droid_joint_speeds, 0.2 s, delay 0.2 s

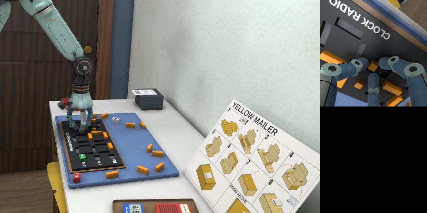R joints -17 12 125 -6 33 -83, 351 110 891, 2 0 -100, -24 97 0, 20, tips 0 -18 146, 15 9 146, -16 9 147. Torso joints 227. Base. Camera 417 -1121 1463, 18 92 -35, 98 -15 10

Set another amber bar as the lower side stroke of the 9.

[0.02, -0.13, -0.08, 0.04, 0.22, -0.11, 0.79, 0.000, 0.000, 0.000, 0.000, 0.000, 0.000, 0.000, 0.000, 0.000, 0.000, 0.000, 0.000, 0.00]
